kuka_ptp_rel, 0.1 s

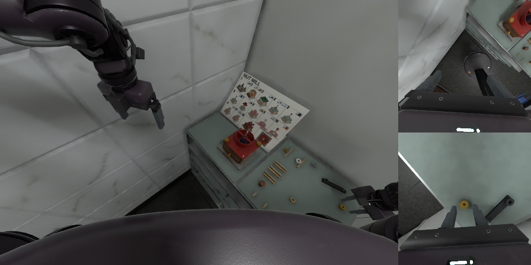R joints 77 100 -127 74 -42 15 -26, 184 -675 55, 0 1 -100, 99 10 0, 38. L joints 150 35 -124 120 -71 43 147, 394 147 440, 0 0 -100, -34 -94 0, 110. Torso joints 883. Base. Camera 127 -7 743, 58 -2 -82, -4 -100 0

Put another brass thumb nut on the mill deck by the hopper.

R: PTP_REL {A1 -0.76, A2 -0.26, A3 0.39, A4 -0.20, A5 0.33, A6 0.27, A7 0.22}
L: PTP_REL {A1 -0.02, A2 -0.06, A3 0.00, A4 -0.07, A5 0.00, A6 0.02, A7 -0.01}
